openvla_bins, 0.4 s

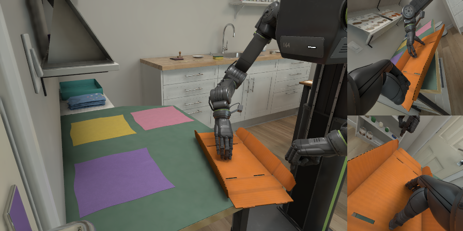R 194 127 814, 1 92 38, -1 38 -92, 81, tips 13 -10 103, 18 89 104, 3 90 105, -10 90 102, -24 88 86. L 336 144 615, -23 86 46, 86 40 -31, 0, tips 18 -37 67, 14 -41 105, 5 -36 62, -8 -33 56, -19 -33 51. Base. Camera 435, -1 -93 -37

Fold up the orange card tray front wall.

128 128 128 128 128 128 255 128 128 128 128 128 128 128 128 128 128 128 128 128 128 128 130 126 135 128 128 128 0 128 128 128 128 128 128 128 128 128 128 128 128 128 128 128 128 128 128
